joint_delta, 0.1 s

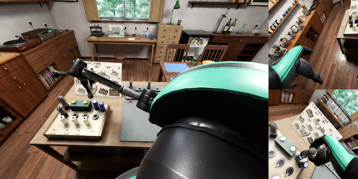R joints 40 27 -29 95 8 -98 58, 567 -254 252, 0 0 -100, 79 -61 0, 19, tips 16 29 124, 26 64 126, 7 60 125, -11 43 56, -22 42 51. L joints 10 62 46 127 78 -116 17, 311 414 494, 0 0 -100, -100 0 0, 96, tips 15 12 123, 21 -106 124, 4 -106 125, -13 -107 122, -28 -104 102. Torso joints 374. Base. Head -50 40. Camera 64 -65 660, 47 -58 -66, -77 -64 2

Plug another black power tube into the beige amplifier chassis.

R531432457433465522519485t503535484i494479492m498483491r500500500l500500500 B500500500
